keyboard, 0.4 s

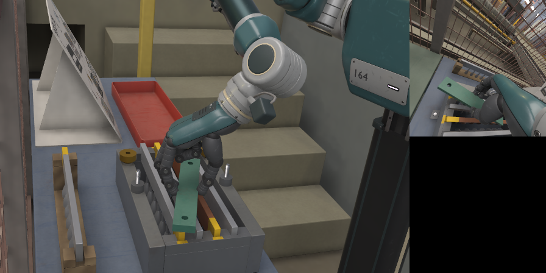R 15 412 687, 0 100 -1, -100 0 4, 26, tips 15 27 124, 24 67 125, 6 68 125, -11 43 56, -22 42 51. Base. Camera 549, 4 43 90, 100 -10 0

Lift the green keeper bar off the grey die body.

> d1 f27 s21 q15 x15
